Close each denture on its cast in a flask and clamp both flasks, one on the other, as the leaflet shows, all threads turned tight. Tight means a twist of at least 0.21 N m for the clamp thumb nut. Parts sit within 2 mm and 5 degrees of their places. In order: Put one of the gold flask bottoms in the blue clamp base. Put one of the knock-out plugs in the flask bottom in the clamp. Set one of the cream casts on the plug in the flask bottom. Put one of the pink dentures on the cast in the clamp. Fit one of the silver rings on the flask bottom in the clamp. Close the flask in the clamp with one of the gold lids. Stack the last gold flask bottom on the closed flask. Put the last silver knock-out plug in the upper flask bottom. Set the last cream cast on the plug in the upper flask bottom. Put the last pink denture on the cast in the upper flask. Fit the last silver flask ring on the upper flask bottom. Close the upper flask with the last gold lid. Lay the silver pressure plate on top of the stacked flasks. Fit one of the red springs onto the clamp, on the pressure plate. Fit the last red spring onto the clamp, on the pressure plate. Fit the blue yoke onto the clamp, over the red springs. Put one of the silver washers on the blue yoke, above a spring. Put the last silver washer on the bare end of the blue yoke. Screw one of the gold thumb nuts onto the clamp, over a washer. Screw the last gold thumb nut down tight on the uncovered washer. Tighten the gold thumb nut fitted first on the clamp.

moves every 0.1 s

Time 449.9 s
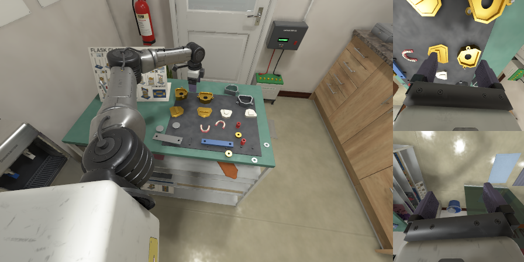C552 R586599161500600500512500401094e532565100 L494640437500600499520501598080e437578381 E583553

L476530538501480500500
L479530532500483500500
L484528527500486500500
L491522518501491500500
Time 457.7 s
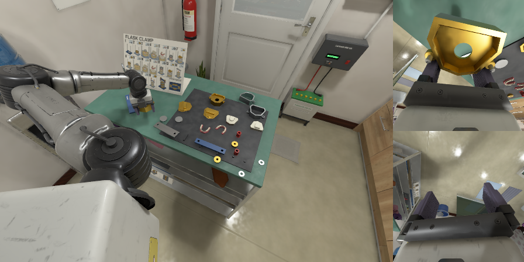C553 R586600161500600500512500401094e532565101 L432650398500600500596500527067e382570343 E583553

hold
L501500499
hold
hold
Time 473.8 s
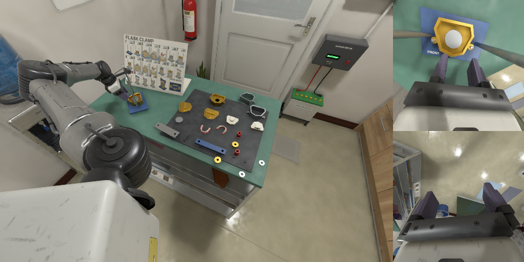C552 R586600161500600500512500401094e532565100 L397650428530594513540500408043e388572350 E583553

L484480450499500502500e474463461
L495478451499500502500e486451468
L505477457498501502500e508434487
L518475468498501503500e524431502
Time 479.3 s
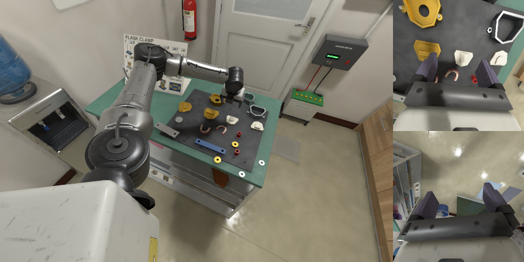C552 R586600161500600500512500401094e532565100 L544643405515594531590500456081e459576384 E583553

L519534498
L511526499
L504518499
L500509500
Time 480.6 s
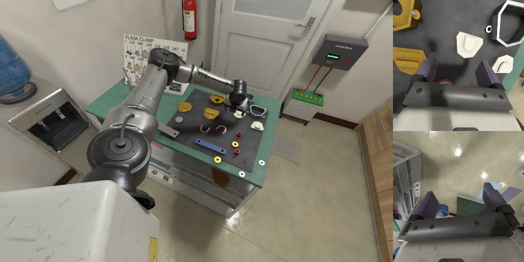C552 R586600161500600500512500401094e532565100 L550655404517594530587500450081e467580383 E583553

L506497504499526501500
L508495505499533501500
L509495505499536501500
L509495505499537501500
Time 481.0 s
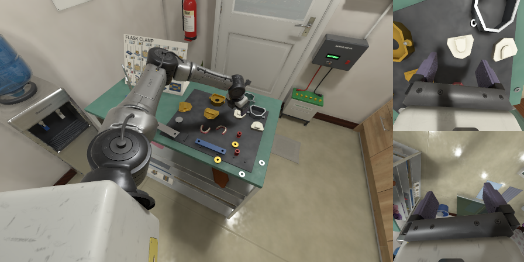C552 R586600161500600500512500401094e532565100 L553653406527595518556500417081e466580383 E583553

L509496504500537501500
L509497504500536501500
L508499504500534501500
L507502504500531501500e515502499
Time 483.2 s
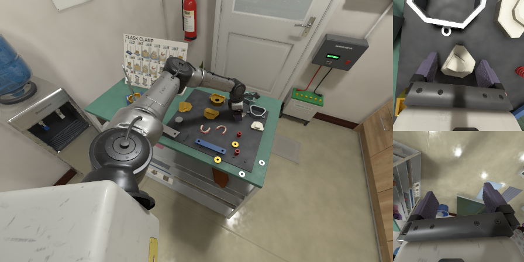C552 R586600161500600500512500401094e532565100 L558668409529596495482500402081e478587381 E583553

L500500501
L500500501500500500460
L500500500500500500460
L500500500500500500460
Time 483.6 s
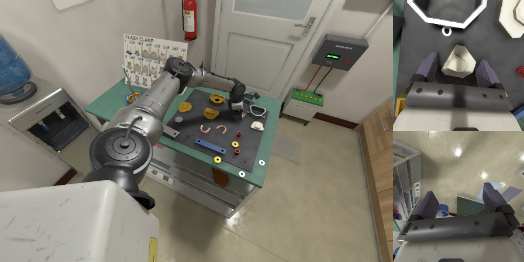C552 R586600161500600500512500401094e532565100 L558668409529596495482500402079e479587381 E583553

L500500500500500500460
L500500500500500500460
L500500500500500500490
L500500500500500500490
L500500500500500500490
hold
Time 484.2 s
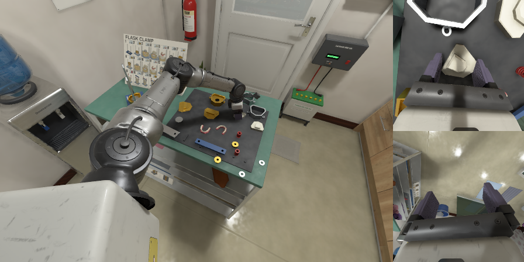C552 R586600161500600500512500401094e532565100 L558668409529596495482500402064e479587381 E583553

hold
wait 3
L500493500
L500484500500501500500
L498471500500506500500
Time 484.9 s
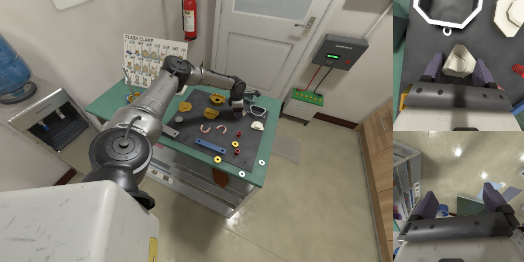C552 R586600161500600500512500401094e532565100 L558665409529596495481500402064e477586381 E583553

L496464498500513500500
L492471496500523500500
L488487494500532500500
L488505494499532500500
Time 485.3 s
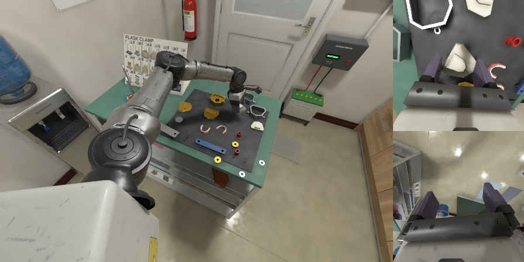C552 R586600161500600500512500401094e532565100 L555654407526596486451501413064e472582383 E583553

L490517496499527500500
L495520498500516500500e509504498
L498516499
L500508500
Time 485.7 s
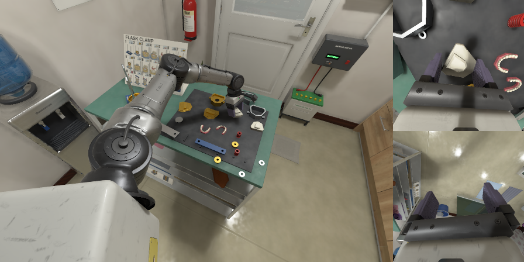C552 R586600161500600500512500401094e532565100 L552662406521596479430500428064e475584382 E583553

hold
L500500501
hold
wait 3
L500504500
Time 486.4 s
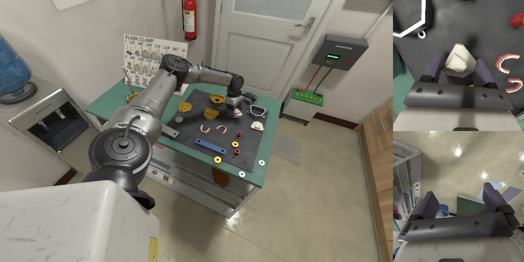C552 R586600161500600500512500401094e532565100 L552662406521596480431500428064e476585382 E583553

L500508500500501501500
L499511500501501501500
L499512501501501501500
L499510501
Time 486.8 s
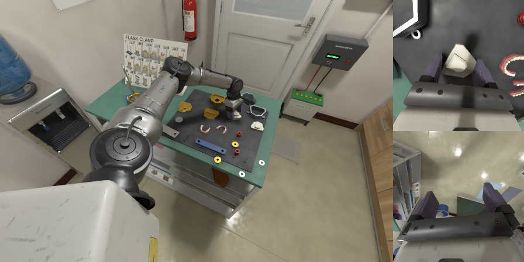C552 R586600161500600500512500401094e532565100 L552667407520596480429500429064e478587381 E583553

L500507500
hold
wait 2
L500500500500500500511
hold
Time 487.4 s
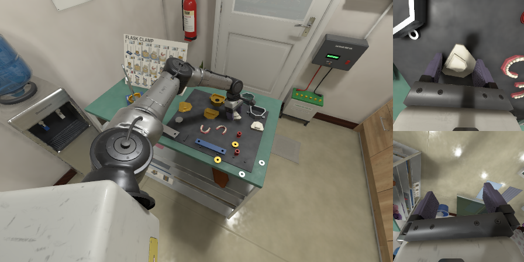C552 R586600161500600500512500401094e532565100 L552668407520596480429500429064e478588381 E583553

hold
hold
hold
hold
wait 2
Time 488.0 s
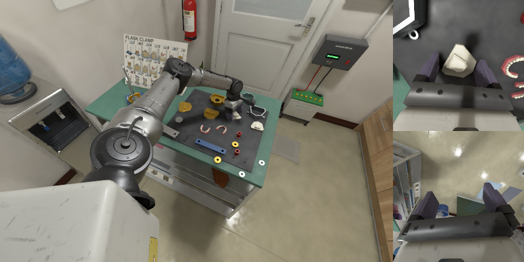C552 R586600161500600500512500401094e532565100 L552668407520596480429500429075e478588381 E583553

L500494500
L500485500500499500500
L502474501500492500500
L503467501500484499507
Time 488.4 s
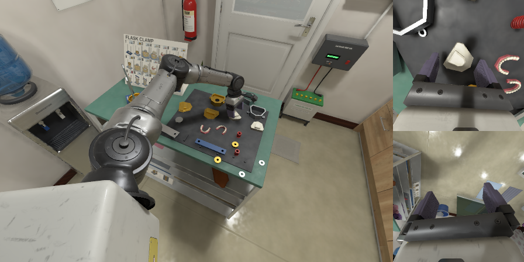C552 R586600161500600500512500401094e532565100 L552660407522596482435500424075e476585382 E583553

L505471501499475499500
L506480502499468499500
L507488501499464498500
L507492502499462497500
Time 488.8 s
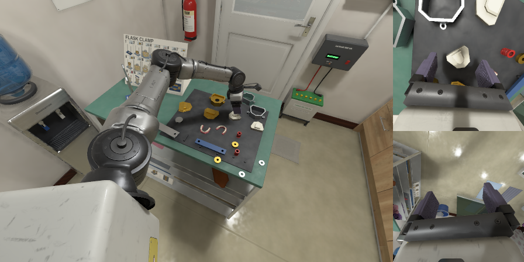C552 R586600161500600500512500401094e532565100 L555652407530595494478500402082e469581383 E583553

L507495502499463498500
L506497502500465498500
L505501501500468498500
L504506501500472498500
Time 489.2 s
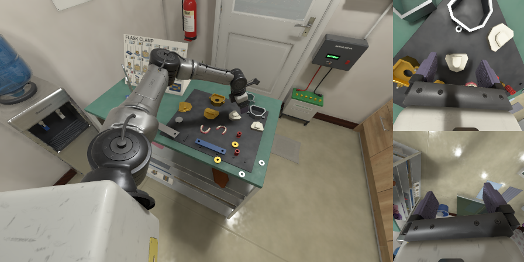C552 R586600161500600500512500401094e532565100 L557651408532594510528500404082e468580383 E583553

L503511501500482499500
L501512501500492500500
L500508500
L500503500
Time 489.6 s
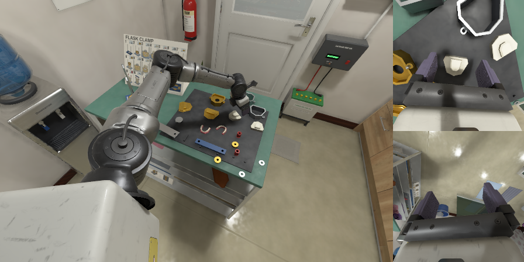C552 R586600161500600500512500401094e532565100 L558655408531594513540500408082e470582383 E583553

hold
L500500500
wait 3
L500506500
L500512500e506500500
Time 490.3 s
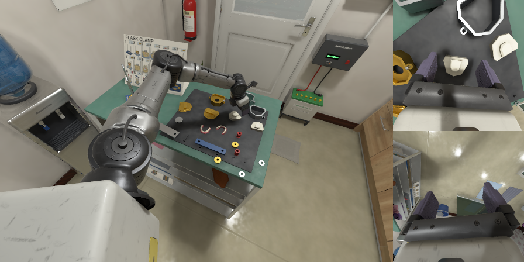C552 R586600161500600500512500401094e532565100 L558656409531594513539500408082e470582383 E583553

L499519500
L500521501
L499520500
L499515500
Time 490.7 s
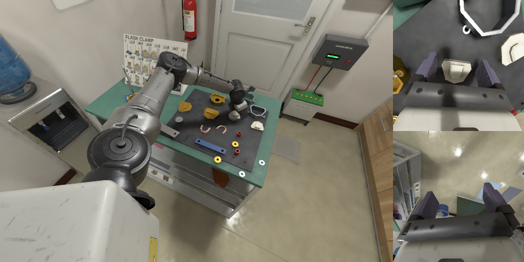C552 R586600161500600500512500401094e532565100 L558664409531594513539500408082e474583382 E583553

L500507500
hold
L500500500
L500500500501500500460
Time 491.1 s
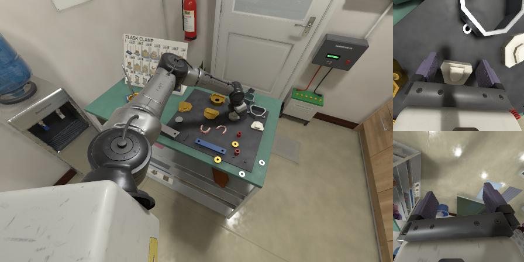C552 R586600161500600500512500401094e532565100 L558666409531594513539500408082e474584382 E583553

L500500500500500500460
L500500500500500500460
hold
L500500500500500500460
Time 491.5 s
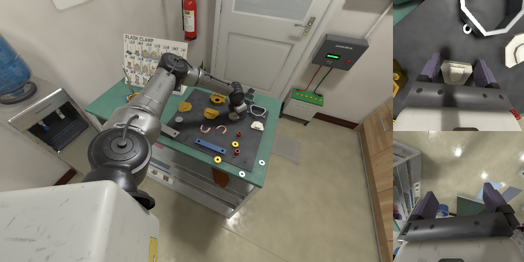C552 R586600161500600500512500401094e532565100 L558666409531594514539501408068e474584382 E583553

L500500500500500500460
L500500500500500500490
L500500500500500500490
L500500500500500500490
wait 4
L500493500
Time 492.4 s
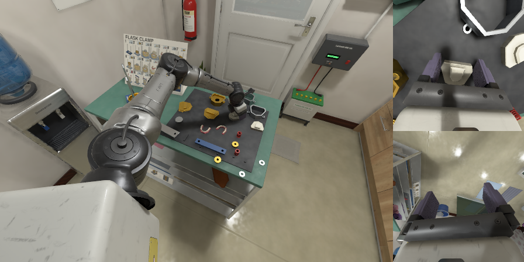C552 R586600161500600500512500401094e532565100 L558666409531594514539501408067e474584382 E583553

L498484500
L490474500
L479468499
L464471497
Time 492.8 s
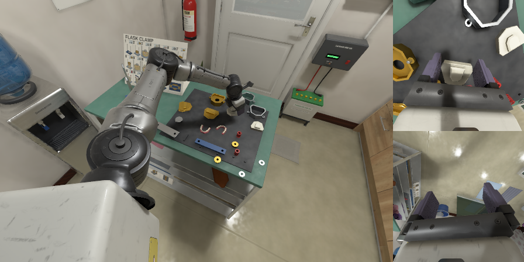C552 R586600161500600500512500401094e532565100 L551655408531594514539501408067e466580383 E583553

L452479496
L444485495
L440490495
L438493495
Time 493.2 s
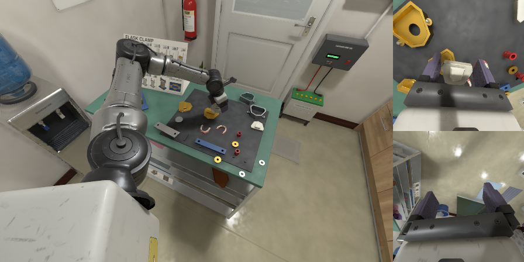C552 R586600161500600500512500401094e532565100 L531649406531594514539501408067e443572382 E583553

L437494495499500500500e445485485
L437495494
L437495494
L436494495
